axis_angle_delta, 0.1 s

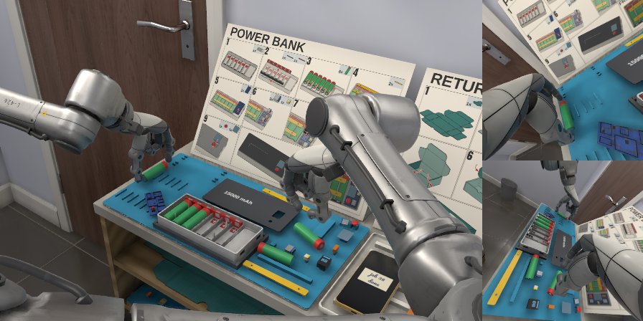R 651 -154 83, 0 0 -100, 21 98 0, 5, tips 17 36 122, 19 66 124, 7 47 80, -11 44 72. L 646 211 27, 2 0 -100, -99 -10 -2, 48, tips 11 -7 134, 16 -95 135, 7 -47 80, -11 -44 71. Base. Camera 65 -489 604, 66 53 -53, 63 -78 0

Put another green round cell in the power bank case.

right position: 0.0 0.0 0.0; gripper: 0.4; thumb: 0.0 0.0 0.0; index: 0.0 -0.1 0.0; middle: 0.0 0.0 0.0; ring: 0.0 -0.1 0.0
left position: 0.0 0.0 0.0; rotation: -0.62 0.78 -0.02 0.3; gripper: 4.8; thumb: 0.0 -0.1 0.0; index: 0.0 0.2 0.0; middle: 0.0 0.0 0.0; ring: 0.0 0.0 0.0
base: 0.0 0.0 0.0
